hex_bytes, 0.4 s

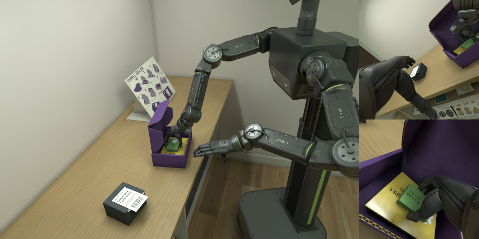R -85 785 1029, -1 100 0, -98 -1 18, 62, tips 13 2 104, 18 77 105, 4 76 105, -10 77 102, -22 76 91. L 73 667 772, -42 91 3, 90 42 -8, 81, tips 12 26 94, 17 -104 95, 3 -105 96, -10 -105 93, -25 -101 75. Base. Camera 1629, -4 53 85, 100 7 0

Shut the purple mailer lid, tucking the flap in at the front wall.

8047EA70880080080039C800800800800800800800800800800800800800800800800800800800800800000800800800800800800800800800800800800800800800800800800
